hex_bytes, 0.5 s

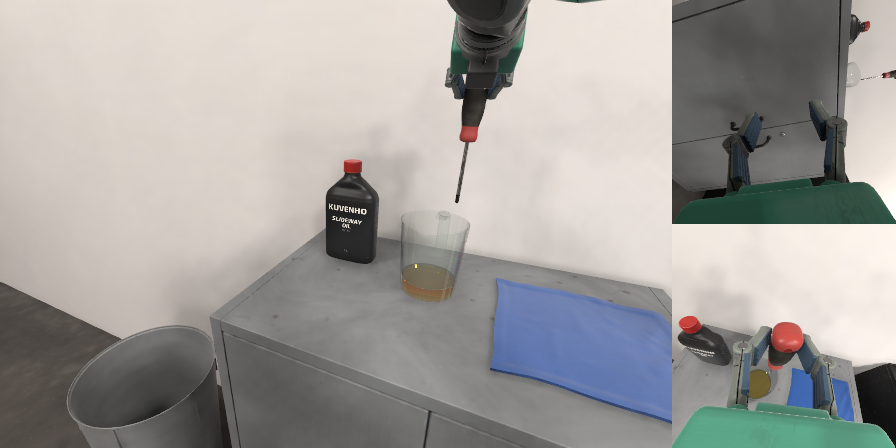R 207 -14 509, 32 44 84, 94 0 -35, 32. L -136 526 162, 43 0 90, 0 -100 0, 60. Base. Head 26 21. Camera 744, 0 37 93, 100 -1 0

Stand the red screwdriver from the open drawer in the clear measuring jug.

8058157FD800800800CD47F48057FF8008008007B18B09AD7FF800800
